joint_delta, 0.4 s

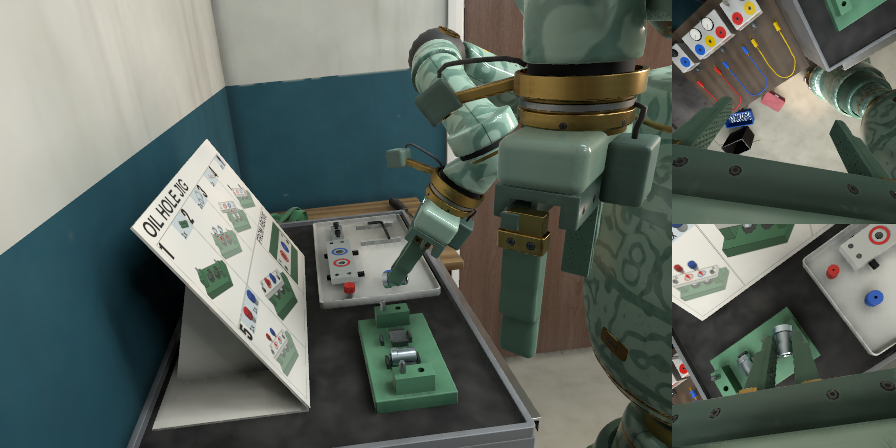R joints 124 7 -106 106 -129 104 -93, 472 -14 1075, 49 -20 -85, -39 -92 -1, 18. L joints 157 49 -126 106 164 -113 37, 418 272 1204, 1 0 -100, -71 -70 0, 110. Torso joints 319. Base. Camera 577 545 1388, -4 -92 -39, -99 8 -9

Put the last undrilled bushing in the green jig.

R488475450569377424532492 B500500500
